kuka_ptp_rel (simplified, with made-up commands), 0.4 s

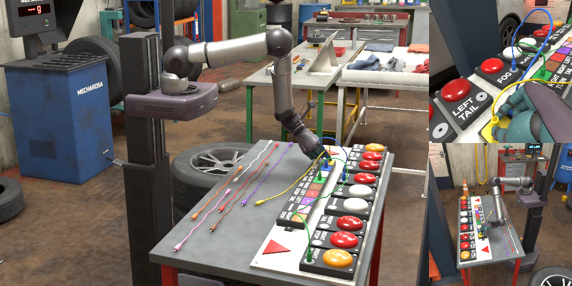R joints -14 79 32 96 55 -73 27, 553 229 58, 60 29 -75, 43 -90 -1, 2, tips 13 35 124, 17 59 126, 7 45 63, -10 43 56, -22 42 51. Torso joints 878. Base. Camera 877 -1640 764, -37 87 -33, 92 38 -2

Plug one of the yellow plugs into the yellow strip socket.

PTP_REL {A1 0.86, A2 -3.06, A3 1.17, A4 1.68, A5 2.77, A6 0.35, A7 -3.18}
GRIP(14.1)
SET_thumb({thumb_x 1.8, thumb_y -8.3, thumb_z 0.3})
SET_index({index_x -1.0, index_y 8.6, index_z -0.6})
SET_middle({middle_x 0.0, middle_y 0.4, middle_z 4.4})
SET_ring({ring_x 0.2, ring_y -0.9, ring_z 4.3})
SET_little({little_x -0.8, little_y 0.3, little_z 2.3})
